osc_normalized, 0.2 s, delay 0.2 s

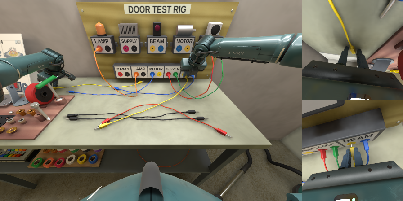R 657 -202 71, 57 0 -82, 0 -100 0, 11. L 615 568 16, 8 57 -82, -99 14 0, 26. Base. Head 0 40. Camera 113 -1 335, 77 0 -64, 0 -100 0

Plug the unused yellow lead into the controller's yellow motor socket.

[0.045, 0.001, -0.011, 0.000, -0.059, 0.000, 1.00, -0.004, -0.001, -0.007, 0.000, 0.000, 0.000, 0.99, 0.000, 0.000, 0.000, 0.000, 0.000]
